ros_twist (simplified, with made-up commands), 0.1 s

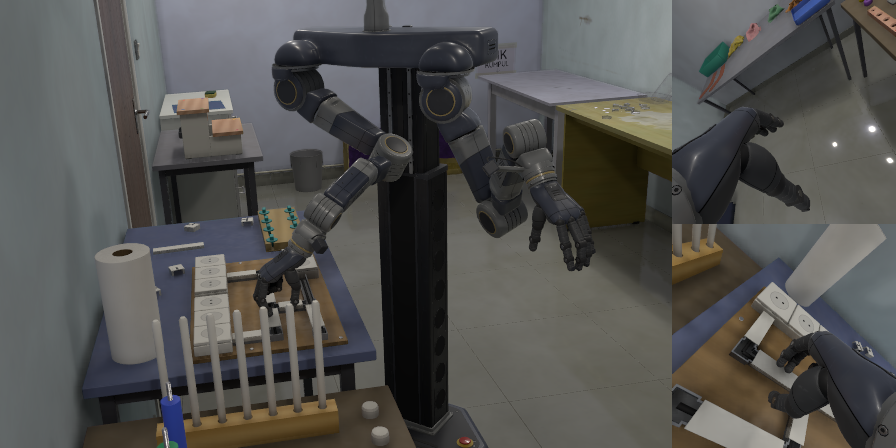R 446 -14 49, 0 0 -100, 73 -69 0, 34, tips 15 22 125, 24 72 125, 6 71 125, -10 40 64, -21 39 58. L 268 539 215, 0 0 -100, -50 -87 0, 96, tips 15 12 123, 21 -106 124, 4 -106 125, -13 -107 122, -28 -104 102. Base. Camera 1607 1015 772, -76 -56 -33, -58 81 -6

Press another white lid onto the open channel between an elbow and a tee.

right_twist: {linear: {x: -0.005, y: 0.011, z: -0.049}, angular: {x: 0.00, y: 0.00, z: 0.00}}
right_gripper: {position: 0.035}
right_thumb: {thumb_x: 0.000, thumb_y: 0.000, thumb_z: 0.000}
right_index: {index_x: 0.000, index_y: 0.000, index_z: 0.000}
right_middle: {middle_x: 0.000, middle_y: 0.000, middle_z: 0.000}
right_ring: {ring_x: 0.000, ring_y: 0.000, ring_z: 0.018}
right_little: {little_x: 0.000, little_y: 0.000, little_z: 0.000}
left_twist: {linear: {x: 0.000, y: 0.000, z: 0.000}, angular: {x: 0.00, y: 0.00, z: 0.00}}
left_gripper: {position: 0.096}
left_thumb: {thumb_x: 0.000, thumb_y: 0.000, thumb_z: 0.000}
left_index: {index_x: 0.000, index_y: 0.000, index_z: 0.000}
left_middle: {middle_x: 0.000, middle_y: 0.000, middle_z: 0.000}
left_ring: {ring_x: 0.000, ring_y: 0.000, ring_z: 0.000}
left_little: {little_x: 0.000, little_y: 0.000, little_z: 0.000}
cmd_vel: {linear: {x: 0.000, y: 0.000}, angular: {z: 0.00}}
